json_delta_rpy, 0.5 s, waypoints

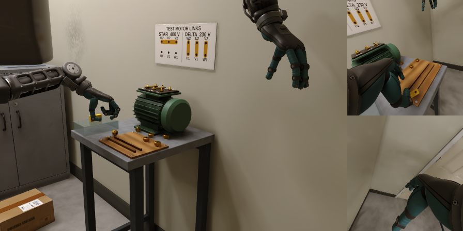R 629 -67 277, 3 3 -100, -7 -100 -3, 96, tips 15 -12 123, 21 106 124, 4 106 125, -13 107 122. L 296 441 67, 4 -32 -95, -95 27 -13, 16, tips 18 -25 107, 17 -69 108, 6 -43 74, -10 -40 66. Base. Camera 31 -580 370, 46 85 -26, 88 -47 2

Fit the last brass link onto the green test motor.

{"right": {"position": {"x": 0.0, "y": 0.1, "z": 0.0}}, "left": {"position": {"x": 1.6, "y": -8.4, "z": -65.1}, "rotation": {"roll": 0.2, "pitch": -0.7, "yaw": 1.0}, "thumb": {"thumb_x": 0.0, "thumb_y": -0.1, "thumb_z": 0.0}, "middle": {"middle_x": 0.0, "middle_y": 0.3, "middle_z": 0.1}, "ring": {"ring_x": 0.0, "ring_y": -0.2, "ring_z": 0.2}}}
